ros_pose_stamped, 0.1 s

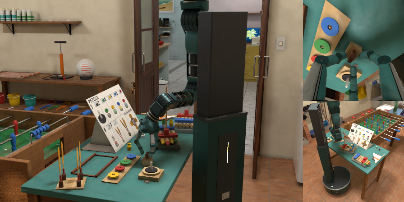R 32 289 61, -9 8 -99, -71 -70 0, 42, tips 0 -29 153, 26 15 153, -26 15 153. Base. Camera -1272 1100 668, 82 -52 -23, -54 -84 -1
pose: {position: {x: 0.0316, y: 0.2887, z: 0.0612}, orientation: {x: -0.921, y: 0.384, z: 0.057, w: 0.022}}
gripper: {position: 0.0424}
thumb: {thumb_x: 0.0000, thumb_y: -0.0287, thumb_z: 0.1526}
index: {index_x: 0.0259, index_y: 0.0150, index_z: 0.1528}
middle: {middle_x: -0.0258, middle_y: 0.0149, middle_z: 0.1527}
base: {forward: 0.0000, left: 0.0000, turn_left: 0.000}

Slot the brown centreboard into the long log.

pose: {position: {x: 0.0319, y: 0.2878, z: 0.0532}, orientation: {x: -0.921, y: 0.384, z: 0.057, w: 0.023}}
gripper: {position: 0.0370}
thumb: {thumb_x: 0.0000, thumb_y: -0.0267, thumb_z: 0.1525}
index: {index_x: 0.0239, index_y: 0.0140, index_z: 0.1528}
middle: {middle_x: -0.0238, middle_y: 0.0139, middle_z: 0.1527}
